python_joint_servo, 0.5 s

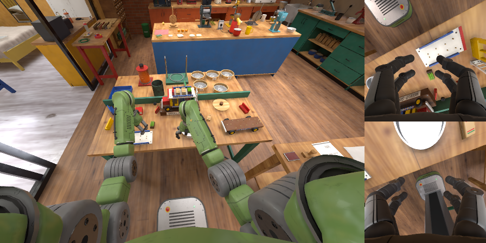R joints -17 -19 85 37 133 130 -100, 476 -76 167, 0 0 -100, -33 -94 0, 83, tips 18 -50 147, 18 49 147, -18 50 147, -18 -50 147. L joints 3 5 53 55 119 150 -3, 546 223 187, 0 0 -100, 46 89 0, 44, tips 18 30 146, 18 -30 146, -18 -30 146, -18 30 146. Torso joints 829. Base. Camera 100 -9 828, 60 -6 -80, -9 -100 0
right.servo_j([-0.302, -0.336, 1.492, 0.649, 2.316, 2.272, -1.752])
right.gripper.move(0.083)
right.move_thumb(0.018, -0.050, 0.147)
right.move_index(0.018, 0.049, 0.147)
right.move_middle(-0.018, 0.050, 0.147)
right.move_ring(-0.018, -0.050, 0.147)
left.servo_j([0.058, 0.082, 0.931, 0.965, 2.069, 2.612, -0.044])
left.gripper.move(0.044)
left.move_thumb(0.018, 0.030, 0.146)
left.move_index(0.018, -0.030, 0.146)
left.move_middle(-0.018, -0.030, 0.146)
left.move_ring(-0.018, 0.030, 0.146)
torso.move(0.829)
base.move(0.000, 0.000, 0.000)

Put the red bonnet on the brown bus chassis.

right.servo_j([-0.303, -0.335, 1.491, 0.650, 2.317, 2.271, -1.750])
right.move_thumb(0.018, -0.049, 0.147)
right.move_index(0.018, 0.049, 0.146)
right.move_middle(-0.018, 0.049, 0.146)
right.move_ring(-0.018, -0.049, 0.146)
left.servo_j([0.060, 0.085, 0.930, 0.962, 2.071, 2.612, -0.045])
left.gripper.move(0.045)
left.move_thumb(0.018, 0.030, 0.147)
base.move(0.085, 0.018, 0.102)
